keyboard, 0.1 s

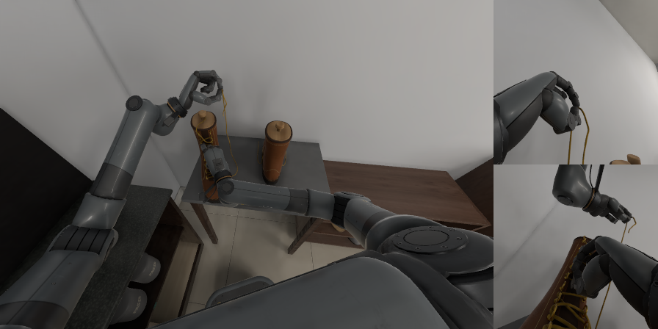R -164 471 470, -42 39 82, -10 -92 39, 0, tips 16 40 107, 24 50 109, 6 45 63, -14 43 56. L -73 234 507, 96 18 22, -3 84 -55, 0, tips 16 -38 109, 24 -50 108, 6 -44 65, -13 -42 58. Base. Camera 629, 0 76 65, 100 0 0

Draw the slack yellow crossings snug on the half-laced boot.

-
